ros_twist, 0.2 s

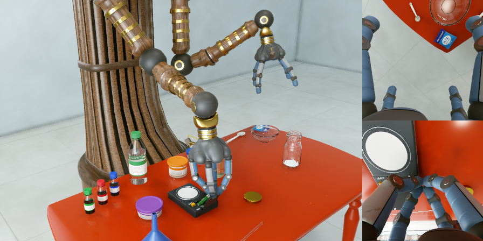R 717 -169 43, 17 -1 -98, 74 66 12, 5, tips 0 -12 178, 12 1 179, 0 13 180, -13 0 179. L 469 451 231, 20 11 -97, 1 -99 -11, 195, tips 0 110 179, 110 0 179, 0 -110 179, -110 0 179. Camera 1439 -895 689, -72 59 -37, 64 77 -2

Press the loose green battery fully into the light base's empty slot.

right_twist: {linear: {x: -0.006, y: -0.014, z: -0.001}, angular: {x: 0.00, y: 0.00, z: 0.00}}
right_gripper: {position: 0.004}
right_thumb: {thumb_x: 0.000, thumb_y: 0.000, thumb_z: 0.000}
right_index: {index_x: 0.000, index_y: 0.000, index_z: 0.000}
right_middle: {middle_x: 0.000, middle_y: 0.000, middle_z: 0.000}
right_ring: {ring_x: 0.000, ring_y: 0.000, ring_z: 0.000}
left_twist: {linear: {x: 0.000, y: 0.000, z: 0.000}, angular: {x: 0.00, y: 0.00, z: 0.00}}
left_gripper: {position: 0.195}
left_thumb: {thumb_x: 0.000, thumb_y: 0.000, thumb_z: 0.000}
left_index: {index_x: 0.000, index_y: 0.000, index_z: 0.000}
left_middle: {middle_x: 0.000, middle_y: 0.000, middle_z: 0.000}
left_ring: {ring_x: 0.000, ring_y: 0.000, ring_z: 0.000}
